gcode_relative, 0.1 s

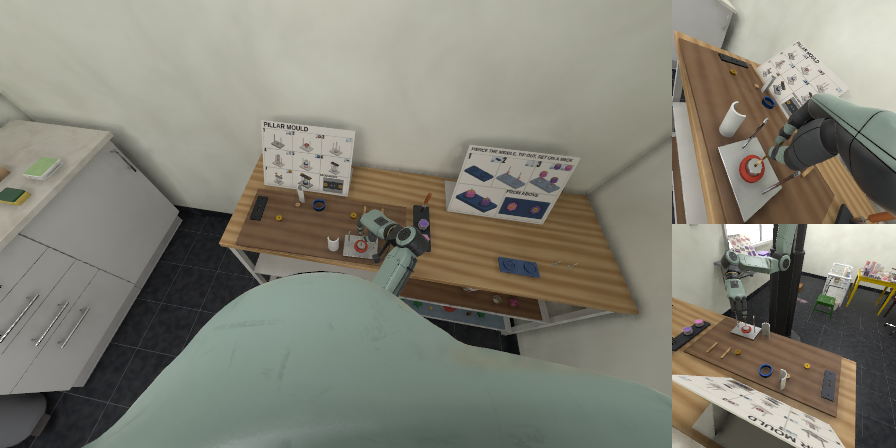R 517 -205 135, 20 7 -98, 92 33 21, 0, tips 29 44 149, 27 69 150, 8 52 82, -13 49 72. Camera 97 -13 943, 51 -10 -86, -19 -98 0

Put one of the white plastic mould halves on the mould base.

G91 G1 X0.0 Y0.0 Z0.0 A0.0 B0.0 C0.0 S10.4
M100 (thumb) -3.0 -3.4 0.0
M100 (index) -2.0 4.7 -0.1
M100 (middle) 0.0 0.0 3.0
M100 (ring) 0.0 0.0 3.0
